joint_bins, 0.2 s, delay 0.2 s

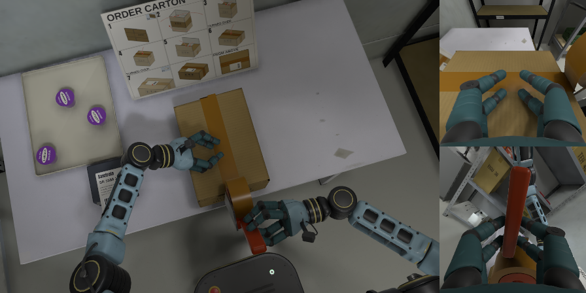R joints -15 45 -26 118 128 -50 -56, 297 -31 257, 6 100 0, 71 -4 70, 15, tips 20 -15 130, 19 16 130, -19 11 129, -19 -21 131. L joints 52 19 -71 51 125 -57 -5, 527 -14 152, -5 -87 -50, -100 7 -1, 20, tips 18 18 131, 19 -18 131, -19 -18 131, -19 17 131. Torso joints 792. Base. Camera 255 59 1250, 24 -8 -97, -32 -95 0

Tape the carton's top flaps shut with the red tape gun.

128 128 128 128 128 128 128 0 128 128 128 128 128 128 128 128 128 128 128 128 128 127 128 126 128 127 128 47 128 128 128 128 128 128 128 129 128 128 129 128 128 128 128 128
